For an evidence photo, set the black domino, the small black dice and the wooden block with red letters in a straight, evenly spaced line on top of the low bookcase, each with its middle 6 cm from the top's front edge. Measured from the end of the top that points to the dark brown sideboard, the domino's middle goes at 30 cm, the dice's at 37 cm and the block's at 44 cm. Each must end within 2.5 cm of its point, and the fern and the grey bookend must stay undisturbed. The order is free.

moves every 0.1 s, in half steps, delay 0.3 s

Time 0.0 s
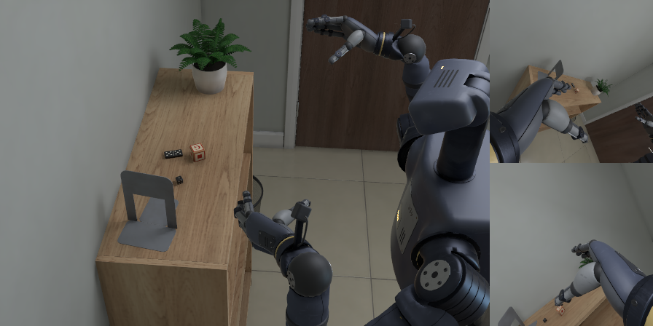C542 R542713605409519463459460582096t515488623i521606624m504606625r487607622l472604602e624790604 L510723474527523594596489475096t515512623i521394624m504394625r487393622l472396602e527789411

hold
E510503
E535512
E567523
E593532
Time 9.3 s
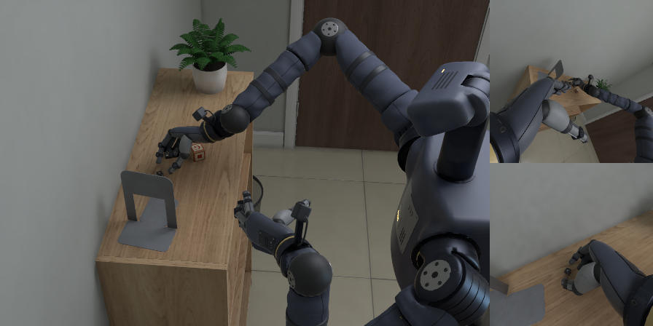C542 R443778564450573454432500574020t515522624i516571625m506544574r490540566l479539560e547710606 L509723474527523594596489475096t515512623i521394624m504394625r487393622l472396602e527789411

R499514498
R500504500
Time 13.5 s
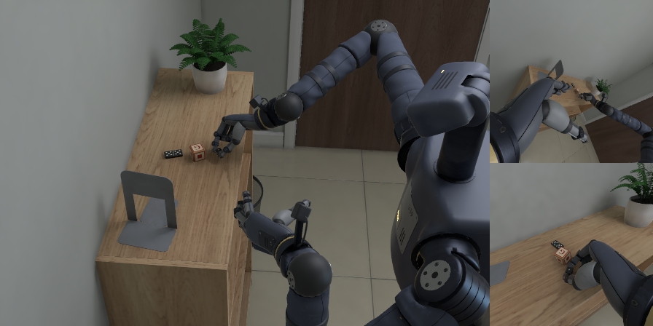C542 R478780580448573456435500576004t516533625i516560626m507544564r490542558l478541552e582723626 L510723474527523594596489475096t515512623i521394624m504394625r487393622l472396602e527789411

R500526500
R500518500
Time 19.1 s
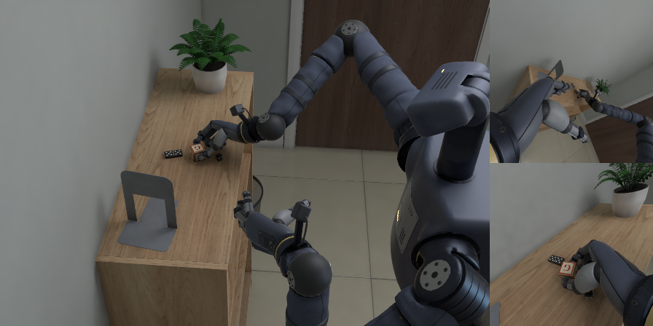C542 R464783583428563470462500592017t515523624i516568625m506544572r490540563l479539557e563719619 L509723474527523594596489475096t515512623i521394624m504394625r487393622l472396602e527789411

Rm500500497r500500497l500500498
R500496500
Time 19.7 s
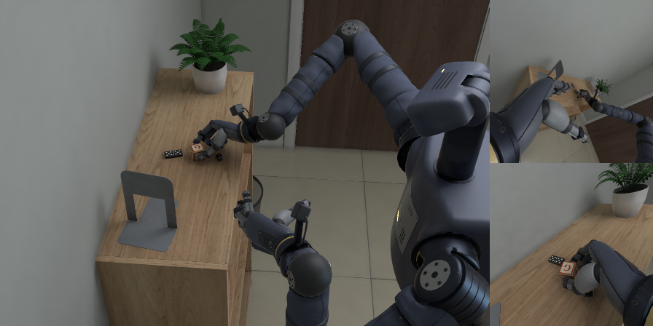C542 R464783583428563470462500592017t515523624i515567625m506544567r490540559l479540553e563719619 L509723474527523594596489475096t515512623i521394624m504394625r487393622l472396602e527789411

R548482552499474498500
R551500555500474500500
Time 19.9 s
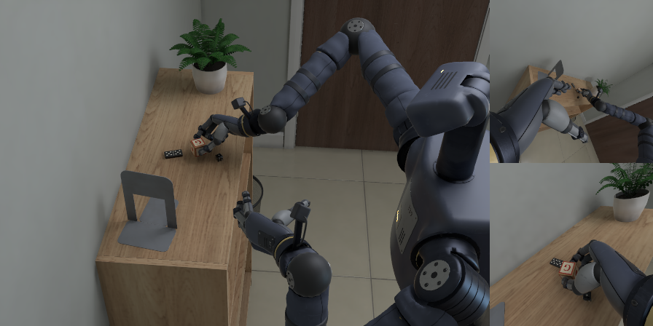C542 R465778584430563467457500590017t515523624i515567625m506544565r490541557l479541552e567718620 L509723474527523594596489475096t515512623i521394624m504394625r487393622l472396602e527789411

R543510548500476500500r500502499
R532512534500480500500
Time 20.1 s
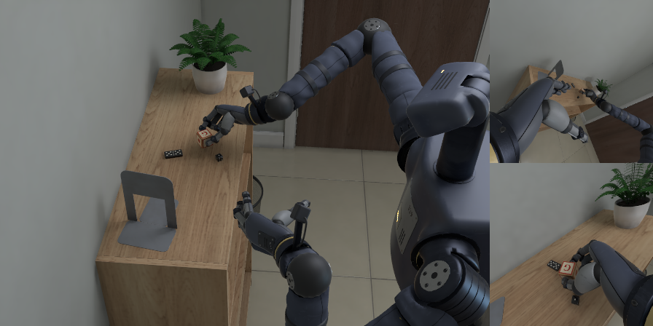C542 R470774589434563461449500586017t515523624i515567625m506544564r490541557l478541552e578721624 L509723474527523594596489475096t515512623i521394624m504394625r487393622l472396602e527789411

R517508518501488502500
hold
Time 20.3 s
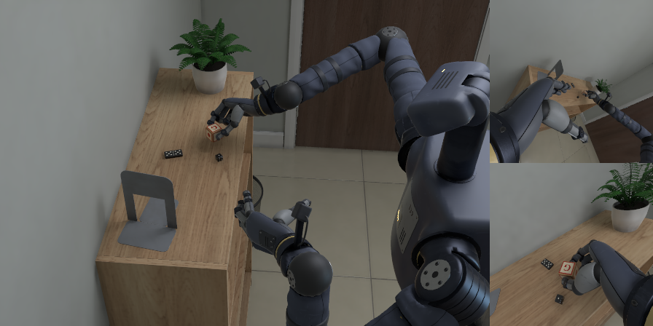C542 R476775595438563454441500581018t515523624i515567625m506545563r490542556l478542551e590729628 L510723475527523593596489475096t515512623i521394624m504394625r487393622l472396602e527789411

hold
hold
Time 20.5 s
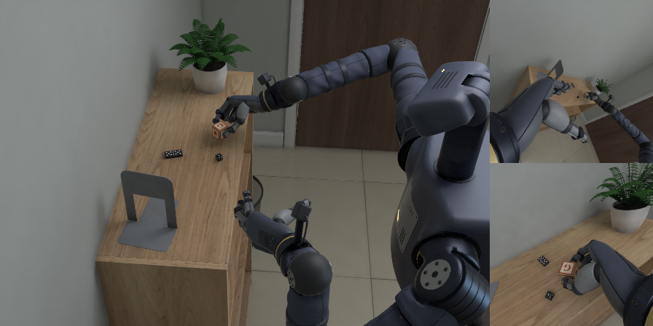C542 R479776598441563450436500577018t515523624i515567625m506545563r490543556l478542551e598738629 L510723475527523593596489475096t515512623i521394624m504394625r487393622l472396602e527789411

R502518499
R502534499
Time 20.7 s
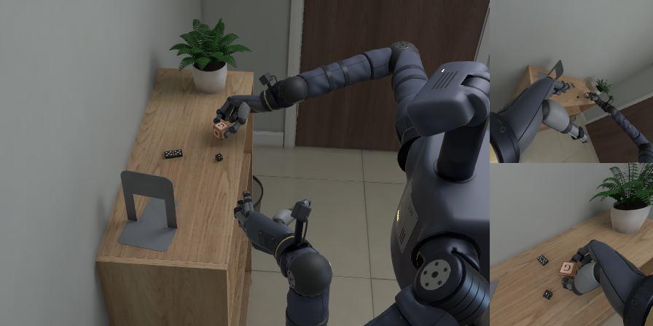C542 R479776598441563450435500576018t515523624i515567625m506545563r490543556l478542551e600740628 L510723475527523594596489475096t515512623i521394624m504394625r487393622l472396602e527789411

R500532500
R500522500
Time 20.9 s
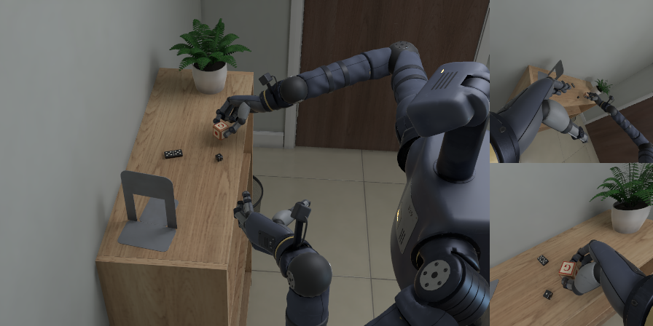C542 R479777598441563450435500576018t515523624i515567625m506545563r490543556l478542551e600740628 L509723474527523594596489475096t515512623i521394624m504394625r487393622l472396602e527789411

hold
hold
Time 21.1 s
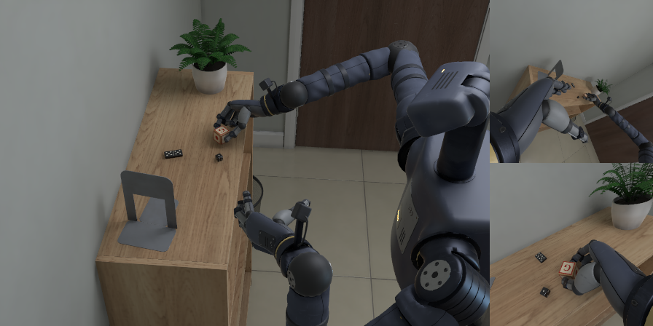C542 R479781598441563450435500576018t515523624i515567625m506545563r490543556l478542551e599739629 L510723475527523594596489475096t515512623i521394624m504394625r487393622l472396602e527789411

hold
R500500500t501510498i501491498
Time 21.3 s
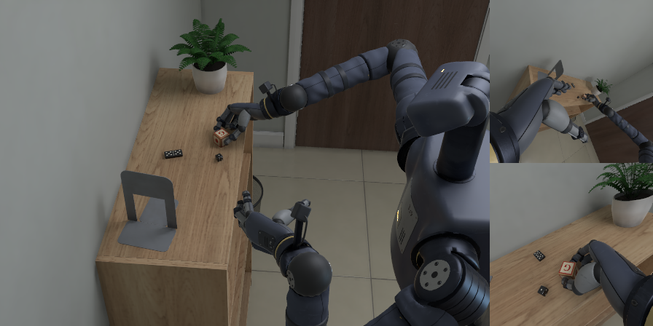C542 R479783598441563450435500576018t515523624i515567625m506545563r490543556l478542551e599739629 L509723475527523594596489475096t515512623i521394624m504394625r487393622l472396602e527789411

Rt500501501i499503502m500500501r500500501
Rt500487502i499517502m500499505r500498502l500500501
Rt500473501i499531500m500500506r500499503l501499504
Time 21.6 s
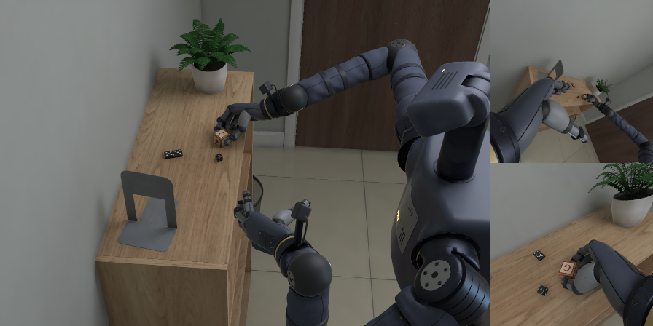C542 R479783598441563450435500576018t515523624i515567625m506545563r490543556l478542551e599739629 L510723475527523594596489475096t515512623i521394624m504394625r487393622l472396602e527789411

Rt500468498i501532496m500500506r500499505l501497504
Rm500500506r500499504l500499503
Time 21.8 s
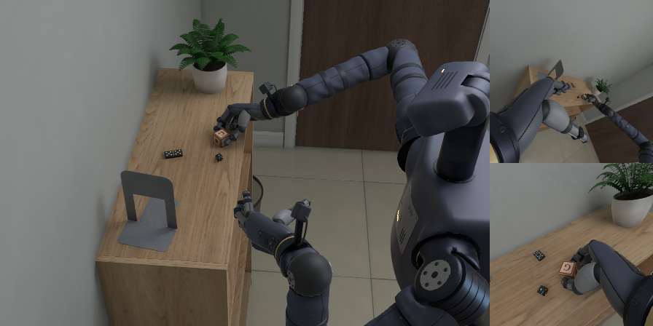C542 R479783598441563450435500576020t516523625i515570627m506544564r490543556l478542551e599738629 L510723474527523594596489475096t515512623i521394624m504394625r487393622l472396602e527789411

Rt500489497m500499505r500497504
Rr500498504l500500502
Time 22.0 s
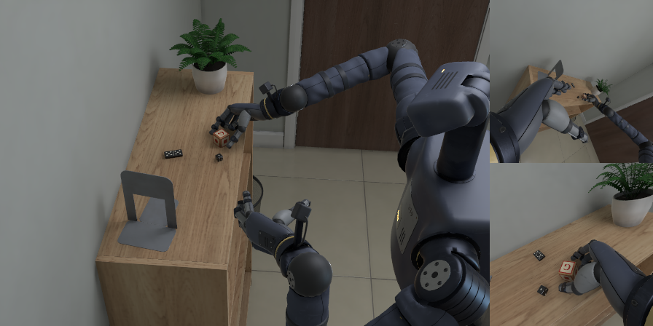C542 R479783598441563450435500576049t515505626i514593627m506544568r490542559l479541554e599738629 L510723474527523594596489475096t515512623i521394624m504394625r487393622l472396602e527789411

hold
hold
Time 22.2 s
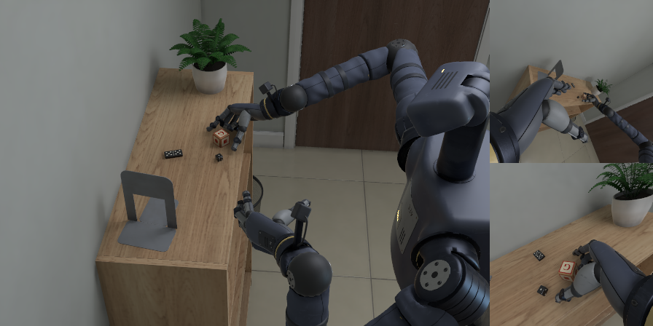C542 R479783598441563450435500576067t515491624i515601625m506544572r490541561l478540556e599738629 L509723475527523594596489475096t515512623i521394624m504394625r487393622l472396602e527789411

R499496498t500501501i500501500r500501502l501500503
R491476494501504497500t500515501i500492500
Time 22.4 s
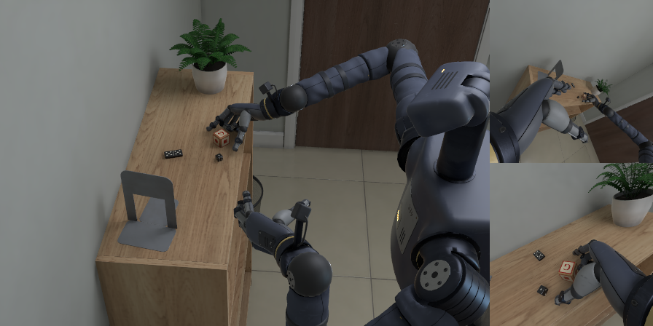C542 R479783598441563450435500576069t515489623i515601625m506543574r490539564l478540557e599738629 L510723474527523594596489475096t515512623i521394624m504394625r487393622l472396602e527789411

R481458489503510493500t500517499i500489500r500501501
R467458483506518487500t500514497i500489496
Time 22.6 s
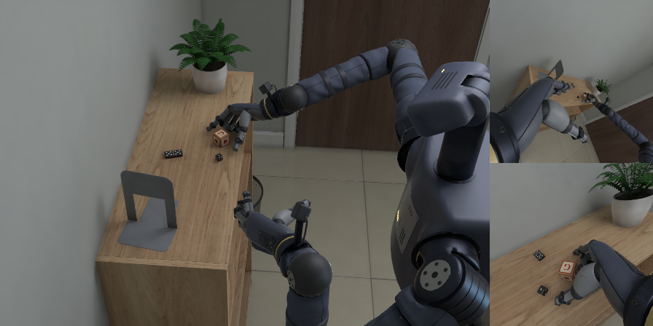C542 R479783598441563450435500576069t515488623i515601625m506543574r490539565l478539558e599738629 L510723474527523594596489475096t515512623i521394624m504394625r487393622l472396602e527789411

R457468475508526483500t500509491i500489488
R450478471510530482500t500511485i500488483
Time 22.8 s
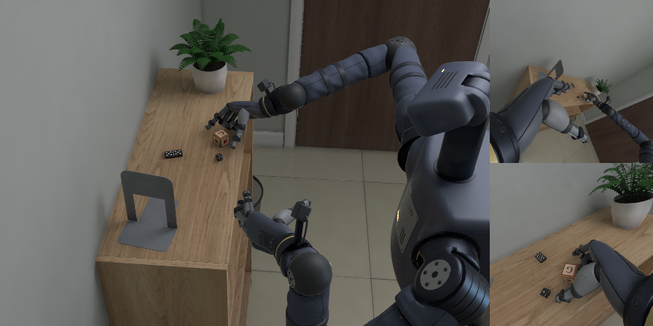C542 R478780598440564451437500578057t515497624i515595626m506543574r490540566l479539560e597737629 L510723475527523594596489475096t515512623i521394624m504394625r487393622l472396602e527789411

R447486470511532481500t501510486i501490487
R447494470511532481500t500504496i500501500
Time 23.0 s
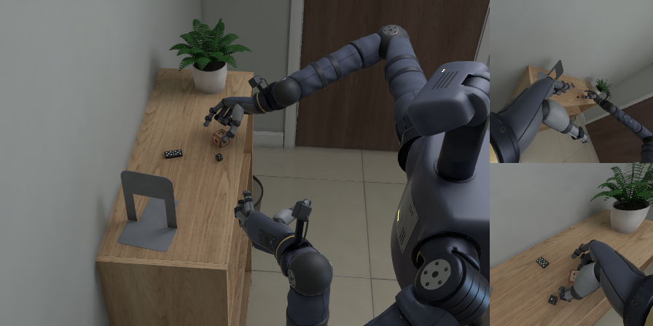C542 R474775596441568458443502582044t515506622i515588623m506543574r490540566l479539560e591727628 L510723475527523594596489475096t515512623i521394624m504394625r487393622l472396602e527789411

R449498469510530482500t499502499i500499500m500500499r500500498l500500499
R451506472508526483500t500503498i500498498m500500501r500500499
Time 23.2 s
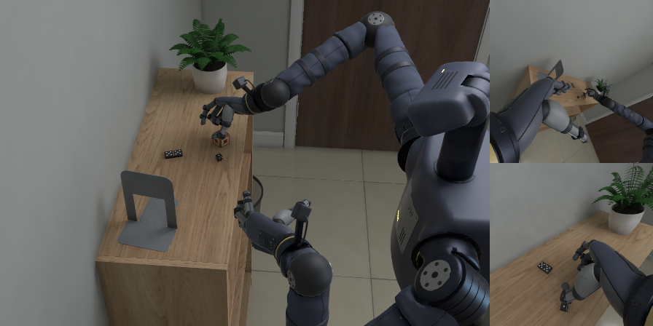C542 R468774593441574468454502589032t516514612i516578611m506543574r490540566l479539560e579715623 L509723474527523594596489475096t515512623i521394624m504394625r487393622l472396602e527789411

R457510475507522486500t500502497i500497496m500500501
R476508485504512492500t501502498i501498498r500500501
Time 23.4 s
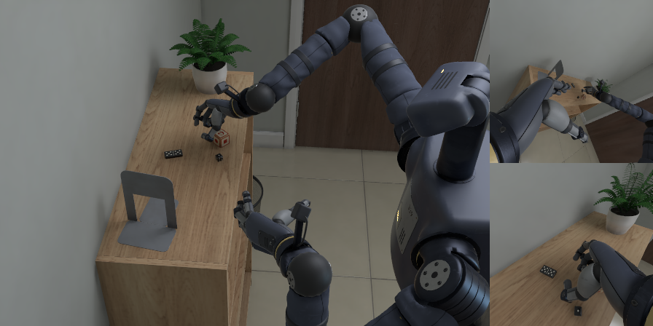C542 R463774590443579478465502594030t516516609i516579612m506543574r490540566l479539560e566706616 L509723474527523594596489475096t515512623i521394624m504394625r487393622l472396602e527789411

R492502496t500500499i500498499
Rt500503499i500496499m500500498r500500499
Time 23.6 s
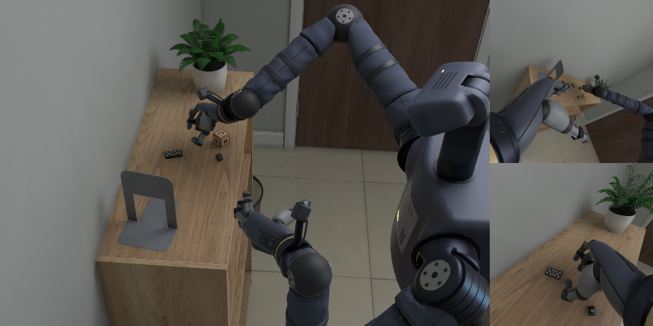C542 R457775587447583485474501597026t516518607i516576609m506543574r490540565l479539559e555702607 L509723474527523594596489475096t515512623i521394624m504394625r487393622l472396602e527789411

Rt499500500i500499500m500500499r499500500l500500501
Rt500502500i500498500m500500499r500500499l500500499
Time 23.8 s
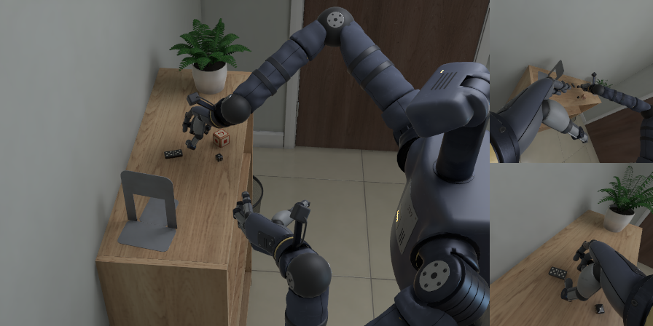C542 R455776586448585488478500597025t516519606i516575608m506543575r490540566l479539559e549701602 L509723474527523594596489475096t515512623i521394624m504394625r487393622l472396602e527789411

Rt500499500i500499500m500500501r500500501l500499500
R488512496t501502500i501497500m500500499r500500499l500500499
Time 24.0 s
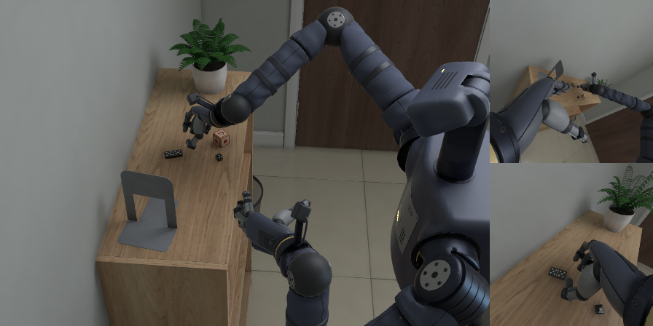C542 R455775586448585488478500597023t516520606i517573607m506543574r490540565l479539559e549701602 L510723475527523594596489475096t515512623i521394624m504394625r487393622l472396602e527789411

R467530493t501500500i500501500m500500501r500500501l500500501
R458544491500498500500
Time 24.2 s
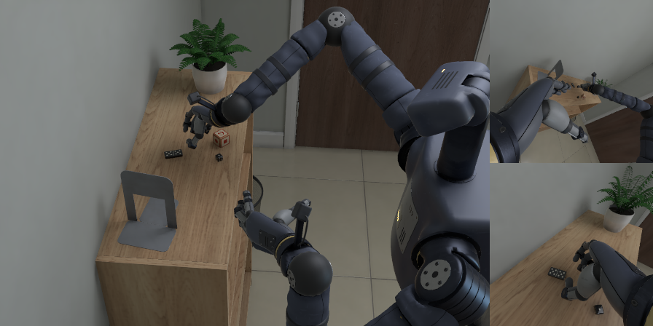C542 R455775586448585488477500597023t516520606i517573607m506543573r490540566l478539559e549701602 L510723475527523594596489475096t515512623i521394624m504394625r487393622l472396602e527789411

R463550491
R474544493
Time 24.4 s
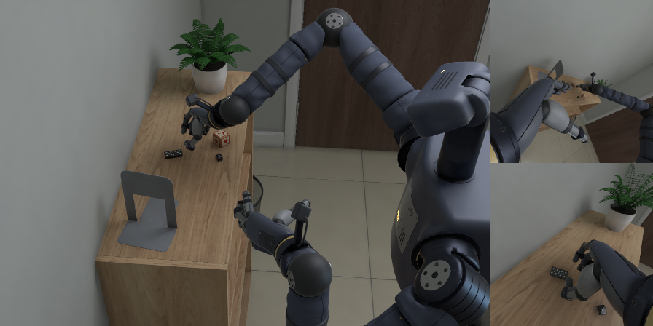C542 R453777586448585488477500597021t516521606i517571607m506543573r490540565l478539559e548702602 L510723474527523594596489475096t515512623i521394624m504394625r487393622l472396602e527789411

R485532495e482530498
R494520499e492526505
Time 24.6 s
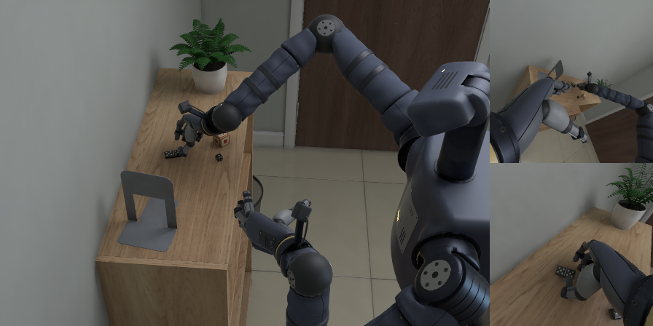C542 R449783585448585487477500597022t517521606i517573607m506543574r490540566l478539560e543704599 L509723474527523594596489475096t515512623i521394624m504394625r487393622l472396602e527789411

hold
hold
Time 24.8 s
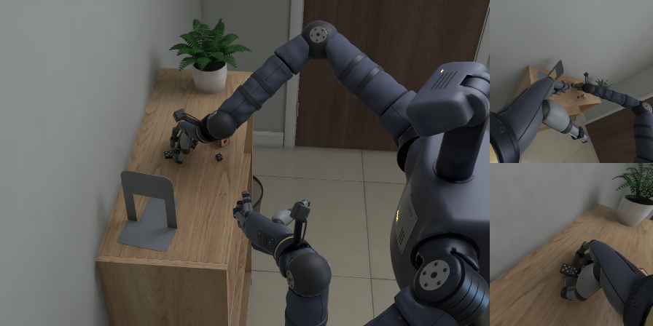C542 R446787584448585487476500597022t517521606i517573607m506543574r490540566l478539560e540707597 L509723474527523594596489475096t515512623i521394624m504394625r487393622l472396602e527789411

hold
Rm500501500
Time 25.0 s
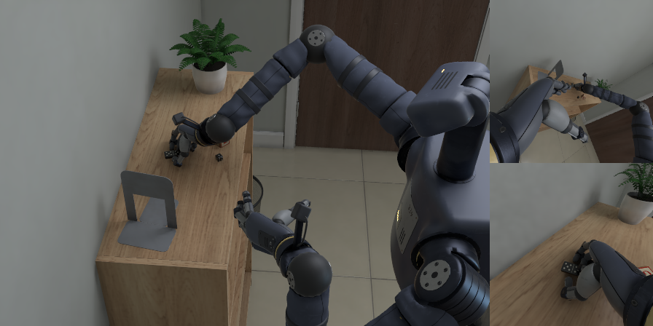C542 R446789584448585488476500597022t517521606i517573607m506543574r490540566l478539560e539710598 L510723474527523594596489475096t515512623i521394624m504394625r487393622l472396602e527789411

hold
Rt500504500i500496500
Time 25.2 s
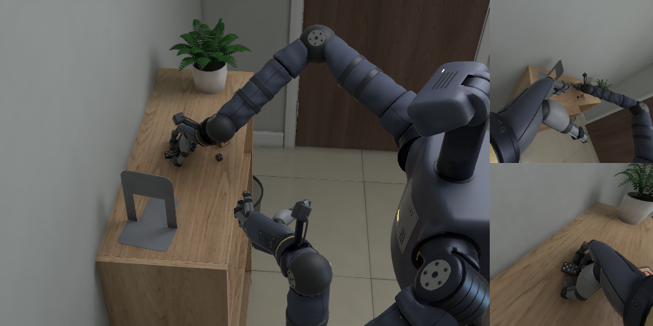C542 R446789584448585487476500597022t517521606i517573607m506543574r490540566l478539560e539711598 L510723475527523594596489475096t515512623i521394624m504394625r487393622l472396602e527789411

Rt500505500i500495500
hold
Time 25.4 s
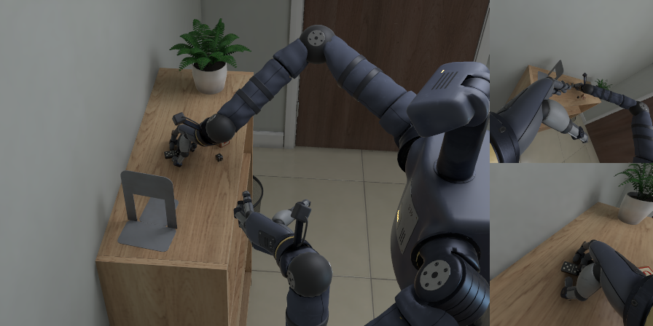C542 R446789584448585488476500597023t517521606i517573607m506543574r490540566l478539560e539710598 L509723474527523594596489475096t515512623i521394624m504394625r487393622l472396602e527789411

Rt500503500i500495500
Ri500495500
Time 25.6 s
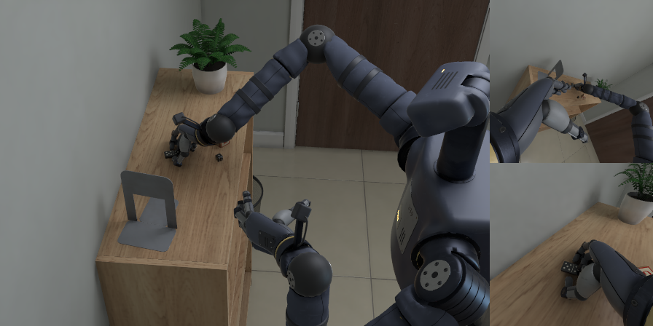C542 R446789584448585487476500597020t517522606i517571607m506544574r490540566l478539560e539710598 L510723474527523594596489475096t515512623i521394624m504394625r487393622l472396602e527789411

Rt500502500
Rt501502500i501495500
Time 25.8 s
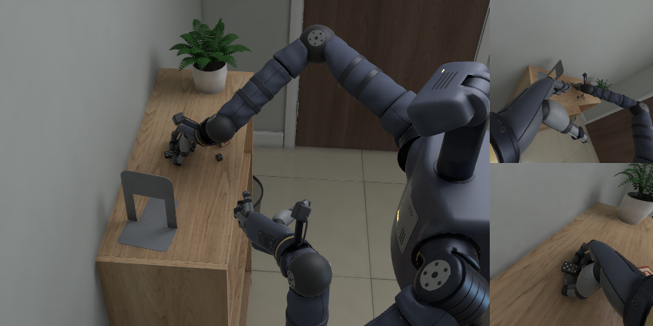C542 R446789584448585487476500597016t517525606i517568607m506544574r490540566l478539560e539710598 L510723474527523594596489475096t515512623i521394624m504394625r487393622l472396602e527789411

Rt501503500i501495500
Rt500500499i500499500
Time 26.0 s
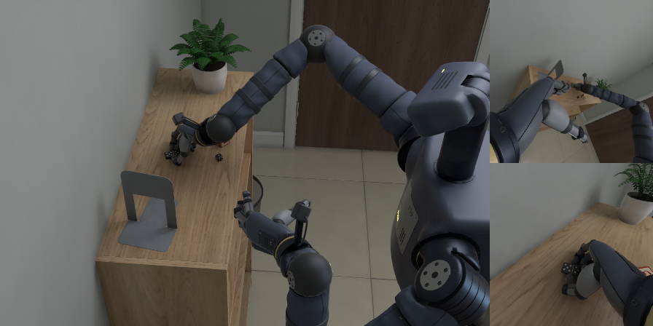C542 R446789584448585488476500597013t517527606i517565608m506544574r490540566l478539560e539710598 L510723474527523594596489475096t515512623i521394624m504394625r487393622l472396602e527789411

Rt500502499i500498498m500500499r500500498l501500499
Rt500503499i500497498m500500497r500500497l501500497
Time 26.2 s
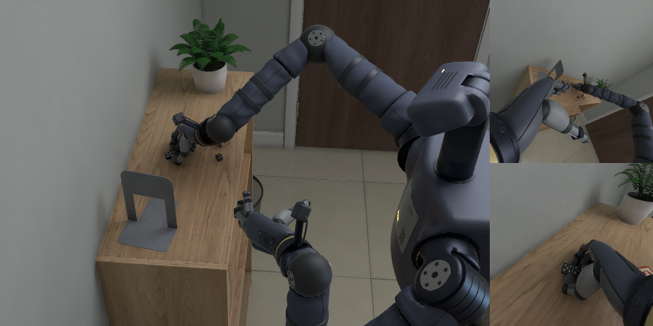C542 R446789584448585488476500597011t517527606i518563608m506544574r490540566l478539560e539710598 L510723474527523594596489475096t515512623i521394624m504394625r487393622l472396602e527789411

Rt500501500i500498499r500500497
Rt500502499i501497499m500500497r500500497l500500497
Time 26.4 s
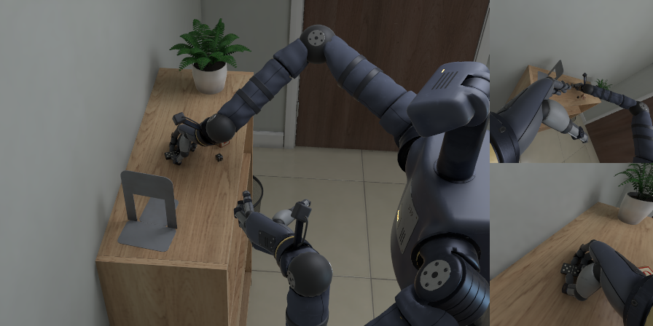C542 R446789584448585487476500597012t517527606i518563608m506544574r490540566l478539560e539710598 L510723474527523594596489475096t515512623i521394624m504394625r487393622l472396602e527789411

Rm500500497r500500497
Rm500500497l500501498
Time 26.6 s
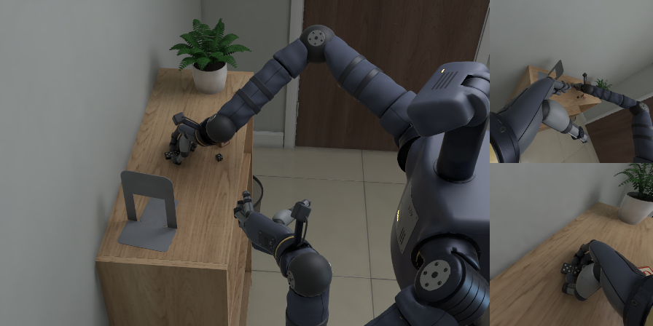C542 R446789584448585487476500597011t518528606i518563608m506544572r490540564l479539558e539710598 L509723474527523594596489475096t515512623i521394624m504394625r487393622l472396602e527789411

R500498500
R507480496500498500500m500500498r500501499l500501499
R516462487500496500500
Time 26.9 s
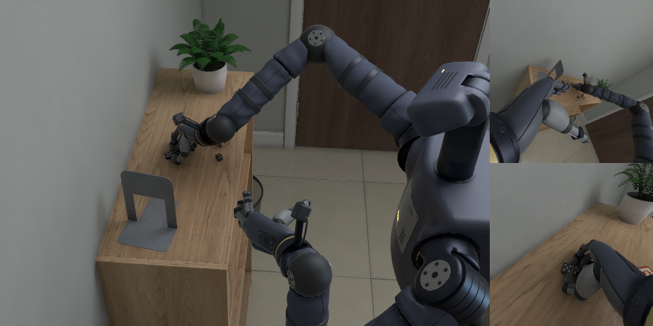C542 R446789584448585487476500597010t518529606i518564608m506544570r490540562l479539556e539710598 L510723474527523594596489475096t515512623i521394624m504394625r487393622l472396602e527789411

R536460471500492500500
R556468458500490500500
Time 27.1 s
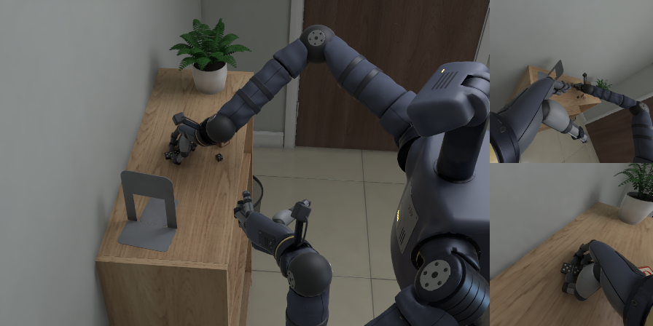C542 R446789584448585487476500597010t518529606i518564608m506544568r490540561l478540555e539710598 L510723474527523594596489475096t515512623i521394624m504394625r487393622l472396602e527789411

R568484451500488500500i500496498r500501499
R571500448500486500500t499502499i500495498m500500499l501500499
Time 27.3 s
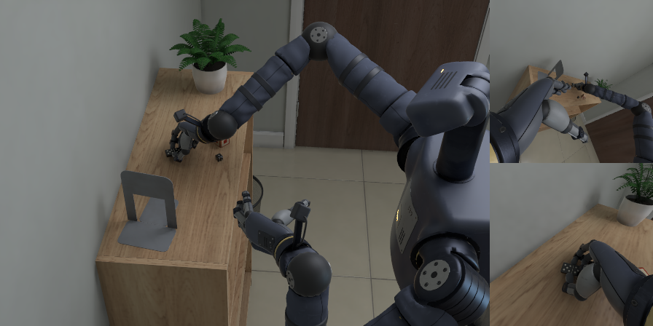C542 R447785583448585487475500597010t518529606i518564608m506544567r490541560l478541554e541708599 L509723475527523594596489475096t515512623i521394624m504394625r487393622l472396602e527789411

R569510448500484500500t499503499m500500498r500501498l500500498
R565512450500486500500t499504498i501494497m500501498r500501498l500501498
